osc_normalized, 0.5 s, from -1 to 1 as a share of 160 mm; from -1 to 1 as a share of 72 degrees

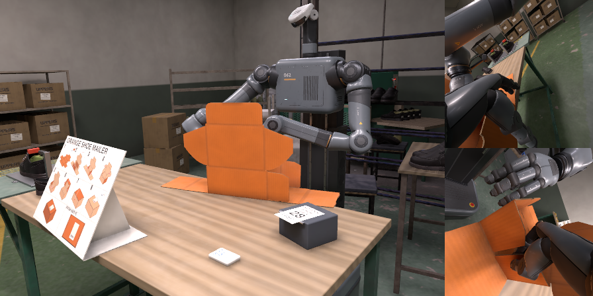R 549 -159 848, 36 21 -91, -51 86 0, 0, tips 17 28 122, 23 43 122, 6 42 122, -13 47 121. L 376 -139 850, 6 -14 -99, -39 91 -15, 96, tips 17 13 122, 29 -106 123, 6 -107 125, -18 -107 121. Base. Camera 1584 755 1239, -75 -63 -21, -64 77 -4

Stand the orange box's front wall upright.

[0.000, 0.000, 0.000, 0.000, 0.000, 0.000, 1.00, 0.000, 0.000, 0.000, 0.000, 0.000, 0.000, 0.000, 0.000, 0.000, 0.000, 0.000, 0.000, 0.046, 0.008, 0.002, 0.000, 0.000, 0.000, -1.00, 0.000, 0.000, 0.000, 0.000, 0.000, 0.000, 0.000, 0.000, 0.000, 0.000, 0.000, 0.000, 0.000, 0.000, 0.000]
